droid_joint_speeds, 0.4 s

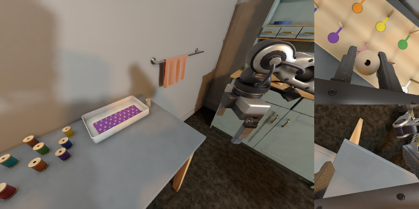R joints 83 70 -63 127 -80 107 -19, 330 -275 162, 0 0 -100, -97 23 0, 108. L joints 102 129 -97 114 -119 76 51, 202 649 92, 22 44 -87, 90 -44 0, 32. Torso joints 335. Base. Camera 126 -12 422, 79 -11 -60, -14 -99 0

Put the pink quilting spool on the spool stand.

[0.00, 0.00, 0.00, 0.00, 0.00, 0.00, 0.00, 0.02, 0.03, -0.08, -0.02, -0.13, -0.02, -0.03, -0.04, 0.74, 0.000, 0.000, 0.000, 0.000]
